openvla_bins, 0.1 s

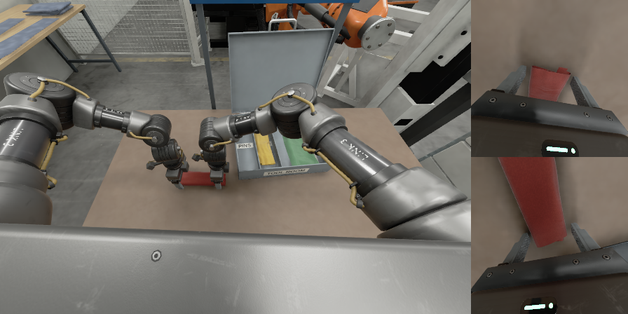R -71 90 716, -1 53 85, 3 -85 53, 82. L -234 88 718, 0 53 85, 3 -85 53, 89. Base. Head 2 58. Camera 1496, 0 -53 -85

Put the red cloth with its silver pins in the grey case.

128 129 129 127 128 128 183 128 129 130 128 128 128 199 128 128 128 128 128
